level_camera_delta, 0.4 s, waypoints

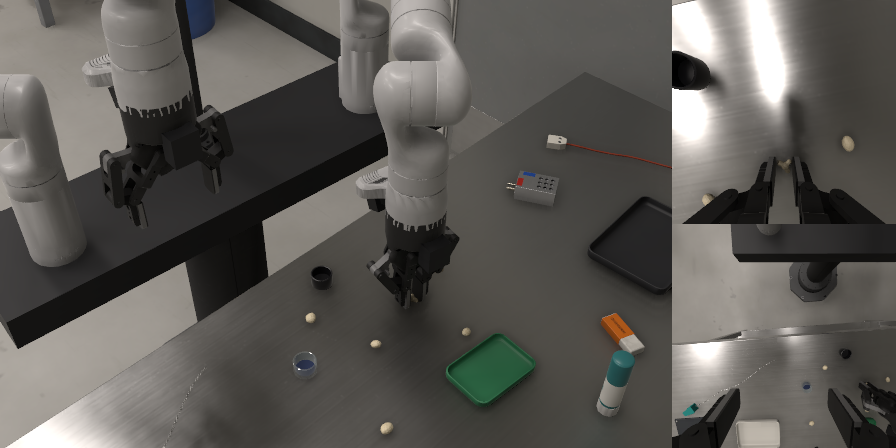R -193 619 710, 0 100 0, 79 0 62, 85. L 82 829 763, 0 100 0, 85 0 52, 18. Camera 855, -2 68 73, 100 2 0

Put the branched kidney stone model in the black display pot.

R500500500 L500502500500500500490
